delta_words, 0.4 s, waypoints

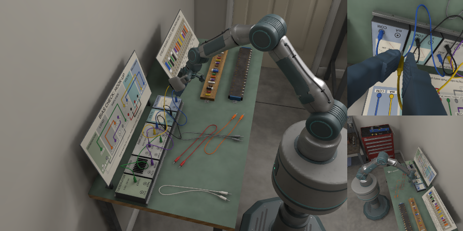R -34 1157 1228, -41 91 0, -28 -12 -95, 10. Base. Camera 1328, -4 73 68, 100 5 0

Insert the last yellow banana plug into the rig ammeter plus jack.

R left 17 down 73 away 14 tipaway 4 ccw 1 tipleft 1 close 10 B500501500
